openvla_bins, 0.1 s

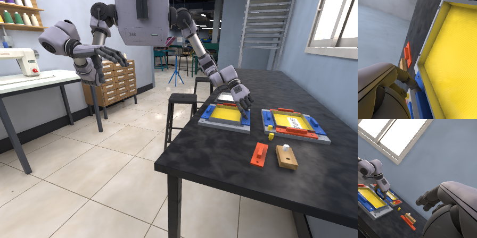R -245 -177 640, 54 79 29, 83 -47 -29, 96, tips 15 -12 123, 26 105 124, 5 106 125, -16 106 122, -40 102 103. L 323 -28 807, 55 83 13, 27 -32 91, 46, tips 11 -4 124, 24 -86 125, 5 -45 63, -12 -43 56, -28 -40 51. Base. Camera 1132, 2 -92 -40

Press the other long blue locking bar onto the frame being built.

128 128 128 128 128 128 255 128 128 128 128 128 128 128 128 128 128 128 128 128 128 128 128 127 127 128 128 128 125 128 129 128 128 126 128 128 128 128 128 128 128 128 128 128 128 128 128
